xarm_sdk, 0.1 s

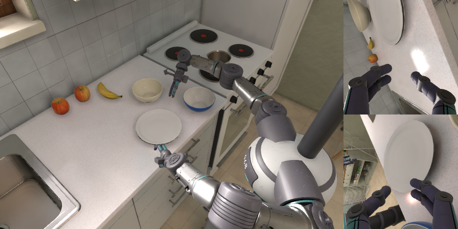R 359 -403 109, 30 75 -59, 20 -65 -73, 23, tips 0 -18 96, 8 17 97, -8 17 97. L 396 -83 122, 45 -66 -60, -5 66 -75, 23, tips 0 18 96, 8 -16 96, -8 -16 96. Camera 324 386 812, 3 -69 -72, -100 -4 -1
right.set_servo_cartesian([359.1, -402.7, 109.1, -128.7, -20.3, -5.9])
right.set_gripper_position(235)
right.move_thumb(0.0, -17.6, 96.1)
right.move_index(7.6, 16.6, 96.6)
right.move_middle(-7.6, 16.8, 96.5)
left.set_servo_cartesian([396.0, -83.0, 121.6, -128.6, 15.3, -157.6])
left.set_gripper_position(233)
left.move_thumb(0.0, 18.0, 95.7)
left.move_index(7.6, -16.1, 96.4)
left.move_middle(-7.6, -16.2, 96.4)

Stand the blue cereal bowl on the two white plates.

right.set_servo_cartesian([359.4, -402.8, 109.1, -126.2, -3.5, -19.4])
right.set_gripper_position(238)
right.move_thumb(0.0, -18.0, 96.0)
right.move_index(7.6, 16.2, 96.9)
right.move_middle(-7.6, 16.9, 96.5)
left.set_servo_cartesian([395.9, -82.9, 121.5, -128.6, 15.3, -157.6])
left.set_gripper_position(238)
left.move_thumb(0.0, 17.9, 95.7)
left.move_index(7.6, -16.5, 96.3)
left.move_middle(-7.6, -15.6, 96.5)
